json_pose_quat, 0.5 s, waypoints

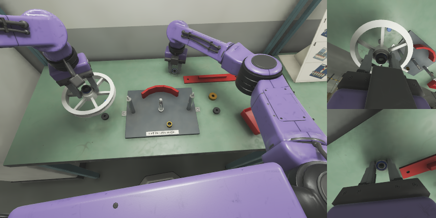R 647 -152 15, 0 0 -100, -35 -94 0, 35. L 455 194 181, 0 0 -100, 29 -96 0, 47. Base. Head -9 61. Camera 115 -10 598, 48 -8 -87, -16 -99 0
{"right": {"position": [0.647, -0.152, 0.015], "rotation": [0.000, 0.984, -0.179, 0.000], "gripper": 0.035}, "left": {"position": [0.455, 0.194, 0.181], "rotation": [0.001, 0.989, 0.148, -0.001], "gripper": 0.047}, "base": [0.000, 0.000, 0.000], "head": [-0.158, 1.065]}

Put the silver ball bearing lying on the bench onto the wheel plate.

{"right": {"position": [0.643, -0.150, 0.026], "gripper": 0.000}, "left": {"position": [0.454, 0.193, 0.182], "gripper": 0.037}}
